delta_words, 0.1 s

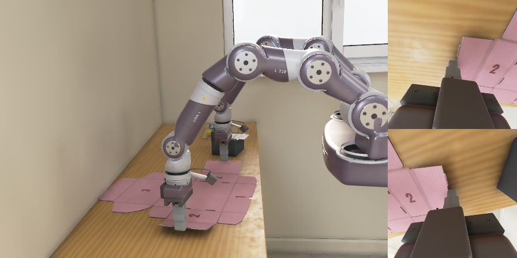R 91 518 1496, 1 100 4, 28 -4 96, 0. L -65 517 970, -1 100 -4, 28 4 96, 0. Base. Camera 554, -1 25 97, 100 6 0

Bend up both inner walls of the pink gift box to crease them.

R left 4 up 21 near 16 tipnear 1 L right 4 up 21 away 15 tipaway 1 B500500500
